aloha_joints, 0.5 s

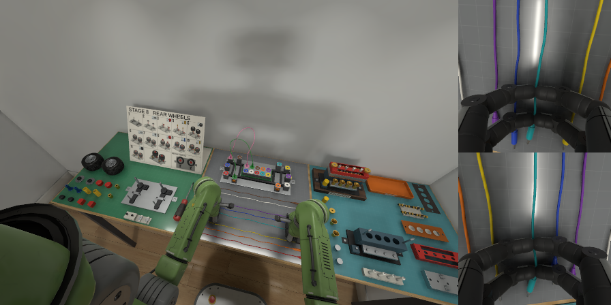R joints -2 -39 63 71 33 -106 35, 416 -186 854, 14 0 -99, 99 1 14, 0, tips 18 -7 131, 18 5 132, -18 6 132, -18 -6 131. L joints -8 -31 52 79 35 -111 46, 426 152 856, 14 0 -99, -99 -3 -14, 0, tips 18 7 131, 18 -6 132, -18 -7 132, -18 6 131. Torso joints 794. Base. Camera 108 16 1638, 65 14 -75, 21 -98 0
[-0.148, -0.541, 0.900, 1.374, 0.609, -1.944, 0.810, 0.00, 0.018, 0.007, 0.131, 0.018, -0.006, 0.132, -0.018, -0.007, 0.132, -0.018, 0.006, 0.131, -0.039, -0.688, 1.108, 1.244, 0.579, -1.849, 0.614, 0.00, 0.018, -0.007, 0.131, 0.018, 0.005, 0.132, -0.018, 0.006, 0.132, -0.018, -0.006, 0.131, 0.794, 0.000, 0.000, 0.000]

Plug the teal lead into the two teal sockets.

[-0.099, -0.505, 1.113, 1.320, 0.822, -2.166, 0.976, 0.00, 0.018, 0.001, 0.127, 0.018, 0.004, 0.126, -0.018, 0.003, 0.126, -0.018, -0.003, 0.125, 0.017, -0.598, 1.289, 1.153, 0.777, -2.043, 0.752, 0.00, 0.018, -0.002, 0.128, 0.018, -0.004, 0.127, -0.018, -0.002, 0.127, -0.018, 0.001, 0.127, 0.794, 0.000, 0.000, 0.000]
